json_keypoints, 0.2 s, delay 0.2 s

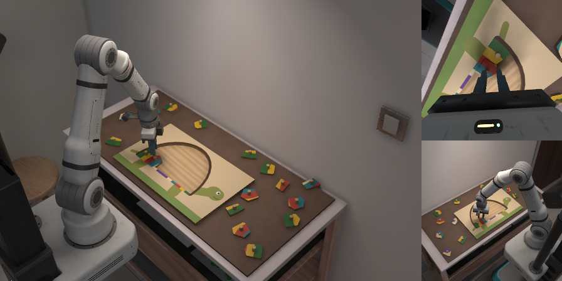R 447 167 870, 1 -1 -100, 75 66 0, 21. Base. Camera -346 -1012 2068, 52 57 -64, 72 -70 -3
{"arm": {"points": [446.7, 167.4, 990.0, 431.8, 153.1, 870.0, 463.0, 180.4, 870.0]}, "base": [0.0, 0.0, 0.000]}

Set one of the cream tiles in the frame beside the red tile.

{"arm": {"points": [503.0, 240.0, 995.2, 485.0, 225.3, 875.2, 522.3, 252.9, 875.2]}, "base": [0.1, 0.0, 0.000]}
